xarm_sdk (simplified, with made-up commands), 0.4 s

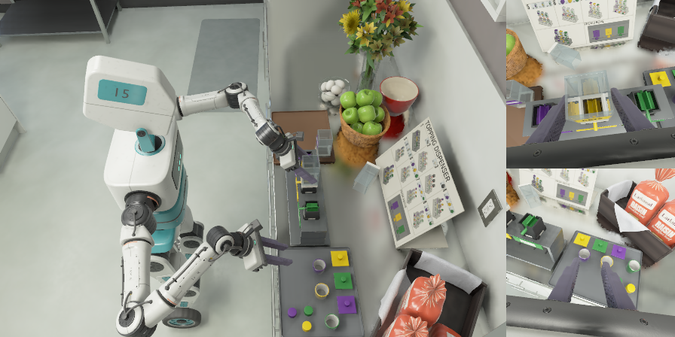R 499 -333 1143, 70 14 -70, 20 -98 0, 41. L 616 -3 1131, 61 0 -79, -1 -100 0, 76. Base. Camera 435 -870 2283, -2 61 -79, 100 -2 -4
right.set_servo_cartesian([498.5, -333.4, 1142.9, 179.7, -45.8, 11.5])
right.set_gripper_position(273)
left.set_servo_cartesian([615.6, -3.0, 1130.7, -180.0, -37.5, -0.5])
left.set_gripper_position(502)
base.move(0.0, 0.0, 0.0)

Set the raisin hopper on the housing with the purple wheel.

right.set_servo_cartesian([498.6, -333.3, 1142.7, 179.8, -45.8, 11.5])
left.set_servo_cartesian([608.2, -2.5, 1132.4, -180.0, -37.4, -0.5])
left.set_gripper_position(561)
